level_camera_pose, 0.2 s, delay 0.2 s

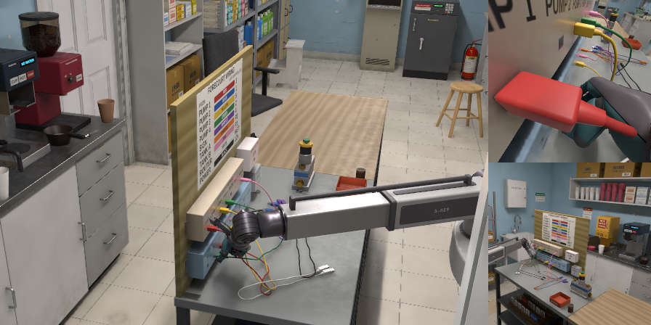R -51 966 1499, -48 87 7, 33 11 94, 0, tips 15 36 104, 19 58 104, 7 32 70, -8 28 63, -17 31 56. Base. Camera 1028, 1 40 92, 100 -2 0
R487742625452587507533511594000t500500500i500500500m500500500r500500500l500500500 B500500500

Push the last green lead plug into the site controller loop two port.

R484742626444582511536512593000t505520487i504480485r500500499l501500501
